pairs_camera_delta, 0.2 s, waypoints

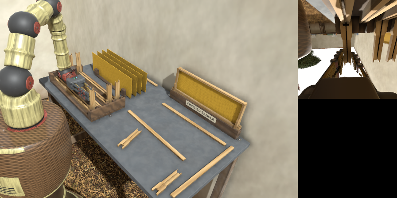R -310 -25 1300, 67 47 -58, 74 -34 58, 26. Base. Camera 895, 8 -81 -58

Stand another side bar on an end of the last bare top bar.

position x=-1 y=+3 z=+2 rotation rx=+0.0 ry=+0.0 rz=+0.0 grip=-11 | base forward=+0 left=+0 turn_left=+0.0
